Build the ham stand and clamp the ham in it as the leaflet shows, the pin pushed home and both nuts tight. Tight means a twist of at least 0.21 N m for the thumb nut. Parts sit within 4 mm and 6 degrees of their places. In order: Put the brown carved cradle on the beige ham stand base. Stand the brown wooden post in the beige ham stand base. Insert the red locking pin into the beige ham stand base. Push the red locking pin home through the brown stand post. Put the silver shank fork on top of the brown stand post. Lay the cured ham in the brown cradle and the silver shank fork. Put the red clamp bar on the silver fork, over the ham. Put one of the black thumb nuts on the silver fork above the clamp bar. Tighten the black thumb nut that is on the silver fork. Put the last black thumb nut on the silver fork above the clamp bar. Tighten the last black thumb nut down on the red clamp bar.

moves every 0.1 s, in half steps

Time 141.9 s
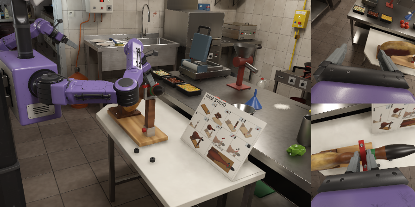C522 R502614587542588524550500413028e479591494 L376588690566558548559500420094e271595635

hold
hold
R498494498
R496482498
R494464496
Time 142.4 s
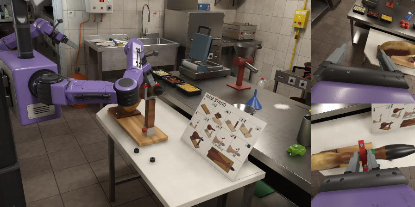C522 R502613587542588524549500413025e479591494 L376588690566558548559500420094e271595635

R490446495
R488438493
R490442493
R492458496
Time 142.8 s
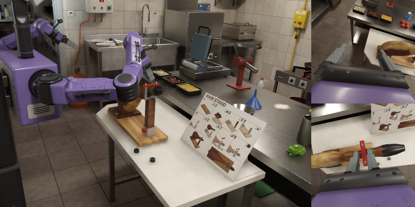C522 R501605587542588524550500413025e479586495 L376588690566558548559500420094e271595635

R496476498
hold
hold
hold
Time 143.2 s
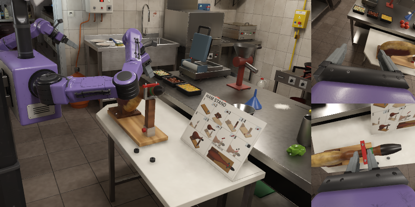C522 R500602586542588524550500413025e478585495 L376588690566558548559500420094e271595635

R481500483494490504500
R458502464488476509500
R429508436479458517500
R410518413473444521505
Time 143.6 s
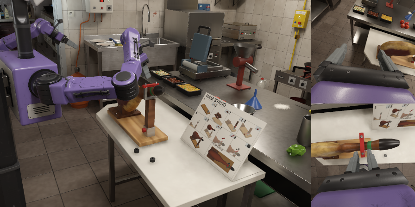C522 R494603581534591523561497421026e478584491 L376588690566558548559500420094e271595635

R403538397469434522500e488510417
R408556389469430520506e485524411
R421580392469428518500e479528405
R437600399471428515504e475534411
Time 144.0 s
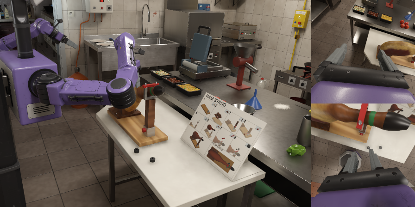C522 R481609566519596518583494445037e476586478 L376588690566558548559500420094e271595635

R457618410473428513500
R472630422477430511504
R487640437480434509500
R498646452484438507500
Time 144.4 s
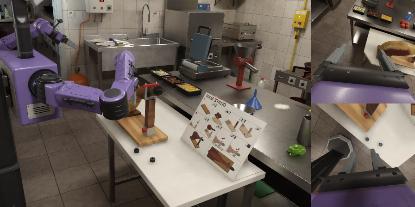C522 R476632552507599509599494486045e471592465 L376588690566558548559500420094e271595635

R510650466486442505500
R519652479488444503500
R526652491490448503500
R532650502492450504500e507546520
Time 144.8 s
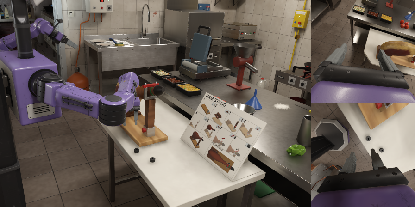C522 R479656549503600504599497516045e470597463 L376588690566558548559500420094e271595635

R538650510494454504500
R539646516494458504500
R537626518496464502500
R529600516498472500500
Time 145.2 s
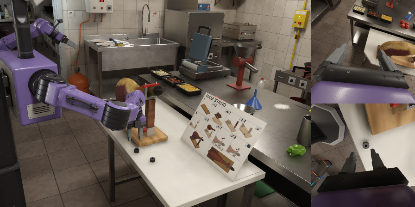C522 R484678551500600500592500538045e472604469 L376588690566558548559500420094e271595635

R519562511500482500500
hold
hold
hold
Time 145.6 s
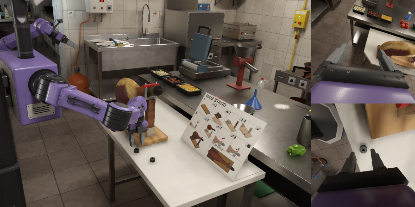C522 R486684552499600500590500544045e473607472 L376588690566558548559500420094e271595635

hold
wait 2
R500512502
R500526502
R500542502
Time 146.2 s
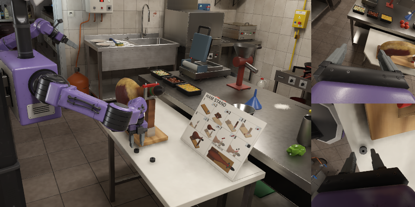C522 R486686552500600501590500544045e473607472 L376588690566558548559500420094e271595635

R502548500498500498500
R502546500
R500538500
hold
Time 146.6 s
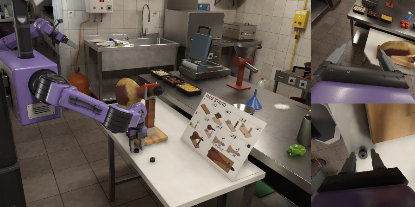C522 R486693552500600500590500544045e473610474 L376588690566558548559500420094e271595635

hold
hold
R500502500
R500500500500500500460
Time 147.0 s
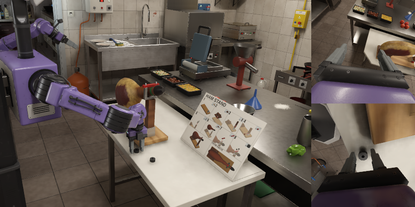C522 R486694552501600500590500544042e473610474 L376588690566558548559500420094e271595635

R500500500500500500460
R500500500500500500473
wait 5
R500486500
R500470500
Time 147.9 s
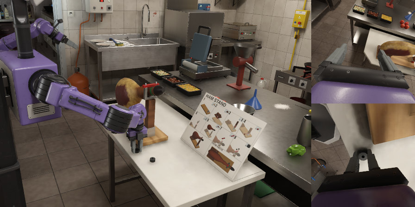C522 R486694552501600500590500544027e473610474 L376588690566558548559500420094e271595635

R498440500500498502500
R494414498498496504500e501472486
R488388499496490506500e503464488
R480370499494486508500e504456492
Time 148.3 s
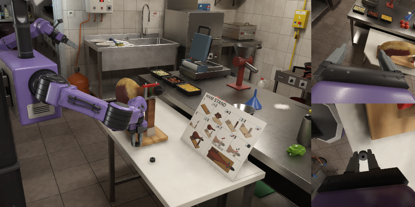C522 R486682552499600499589501546027e473606472 L376588690566558548559500420094e271595635

R476356499492484508500e506450496
R472350499489482509500e508448504
R470346498489480509500
R470346498489478511500
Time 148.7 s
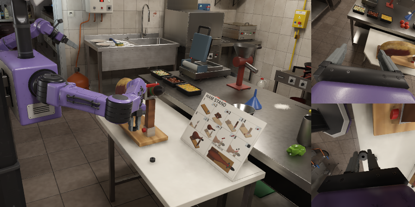C522 R482659552496600495584506553027e474598472 L376588690566558548559500420094e271595635

R470346500491476512500
R470346500491476512500
R470344502493474510500
R470344502493472510500
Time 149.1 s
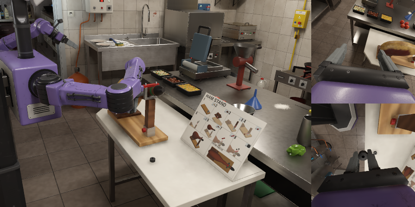C522 R477635552491599490576513563027e475588474 L376588690566558548559500420094e271595635

R474344507495468510500e500428532
R477346513497462510500e498426538
R489352523501454510500
R500360536504444508500
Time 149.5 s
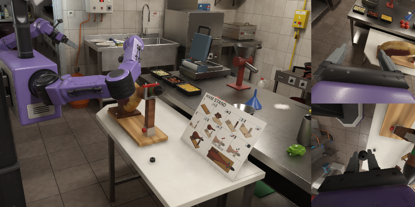C522 R474611554489598487562517577027e475577480 L376588690566558548559500420094e271595635

R523382555510432507500
R542410570514424503500
R568452588518420499500
R585490597520418495500
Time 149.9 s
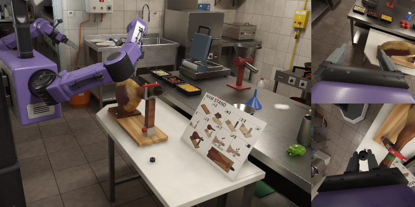C522 R477596562490599488533515593027e473565490 L376588690566558548560500420094e271595635

R597528601520420493500
R599552599520426491500
R588558585518440491500
R571552566514454491500
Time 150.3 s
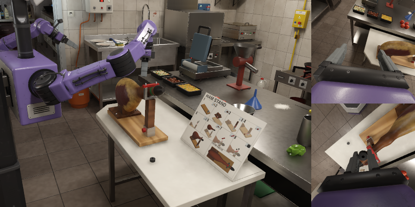C522 R494600579496600496488503599027e473565502 L376588690566558548560500420094e271595635

R544534540510472493500
R523520521
hold
hold
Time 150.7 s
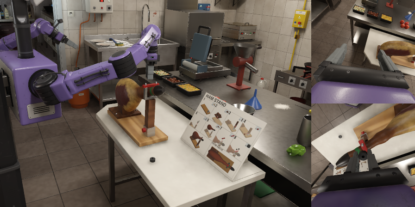C522 R499604584500600500476500597027e474568506 L376588690566558548559500420094e271595635

hold
hold
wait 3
R490506497498500502500e504512500
R482512495498500504500e504510496
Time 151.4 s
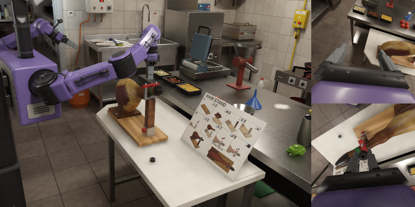C522 R499605584500600500476500597027e474568506 L376588690566558548559500420094e271595635

R472518493498500506500e506514492
R472518493498500506500
R478516495498500506500
R486512497498502504500
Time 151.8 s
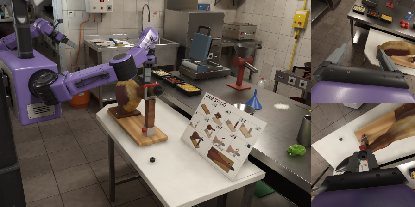C522 R495608583497600499476500597027e475570504 L376588690566558548559500420094e271595635

R494510500498514502500
R498510500498530500500
R500510500498542500500
R500508500498548500500
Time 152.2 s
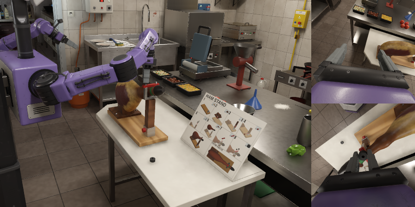C522 R494609583496600498488501599027e475571505 L376588690566558548559500420094e271595635

R500508500498550500500
R500508500498548498500
R500506502500536498500
hold
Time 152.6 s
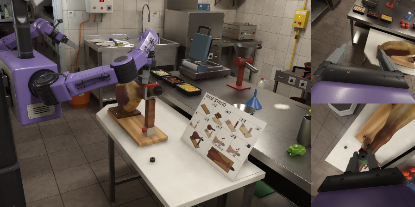C522 R494611583496600498513502599027e476572505 L376588690566558548559500420094e271595635

R500500500500508500500
hold
hold
hold
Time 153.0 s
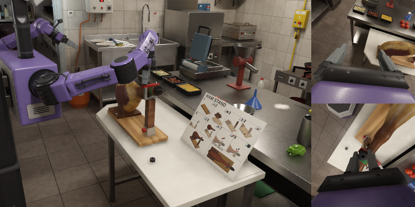C522 R494611583496600498517502599027e476573505 L376588690566558548559500420094e271595635

R498502500498546500500
R500502500496594500500
R500504502496632498500e506522502
R502504502496646498500
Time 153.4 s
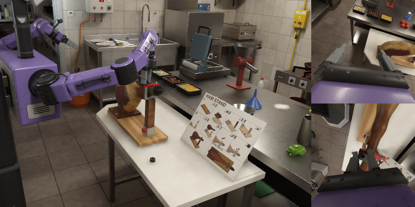C522 R494611583496600498560504580027e476574505 L376588690566558548559500420094e271595635

R500504502494650498500
R500502500494652498500e506526506
R502502500494654500500
R502502498494654500500
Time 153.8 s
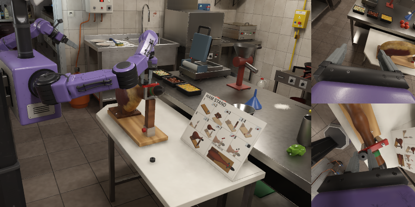C522 R495611584497600499598503520027e477578505 L376588690566558548559500420094e271595635

R500502498494654500500
R500502498494654500500
R500502500494652500500e503526510
R500502500494654500500
